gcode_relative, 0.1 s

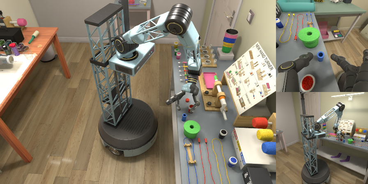R 577 -149 84, 11 -79 -60, -99 -15 2, 56, tips 0 -41 176, 30 125 157, 0 39 178, -30 122 159. Base. Camera 743 -1064 1132, -35 62 -70, 88 47 -3

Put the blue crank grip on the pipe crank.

G91 G1 X3.2 Y-3.1 Z-12.0 A0.0 B0.1 C0.4 S47.9
M100 (thumb) 0.0 2.0 0.0
M100 (middle) 0.0 -2.0 0.0
